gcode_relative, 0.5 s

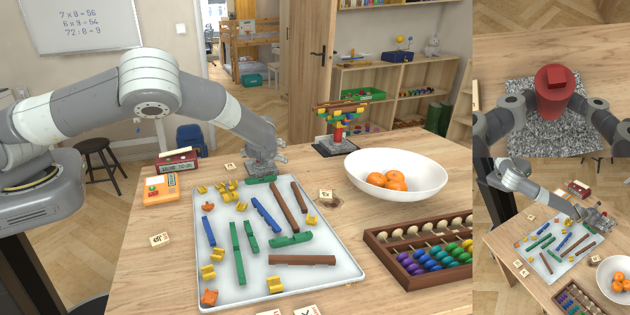R 757 96 70, 37 68 -63, 89 -46 2, 29, tips 0 -26 176, 30 94 176, 0 26 178, -30 95 176. Base. Camera 276 -743 552, 37 81 -45, 89 -44 -7

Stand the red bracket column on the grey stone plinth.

G91 G1 X-0.1 Y-0.4 Z-9.2 A0.0 B0.0 C0.5 S33.4
M100 (thumb) 0.0 -10.4 2.4
M100 (middle) 0.0 14.0 3.6
